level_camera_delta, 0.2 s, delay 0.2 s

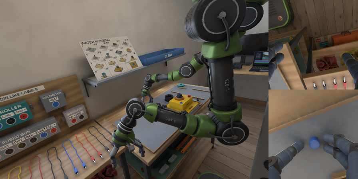R 41 554 1064, 5 100 3, 89 -6 44, 34, tips 0 -26 146, 12 26 147, -12 26 146. L -98 462 409, 0 100 -1, -92 -1 -38, 109, tips 0 64 146, 12 -63 147, -12 -63 147. Base. Camera 586, -5 35 94, 99 16 0

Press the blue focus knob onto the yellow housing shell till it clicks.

R500500500500500500485t500508500i500492500m500492500 L500500500500500500501t500500500i500500501m500500500 B500500500
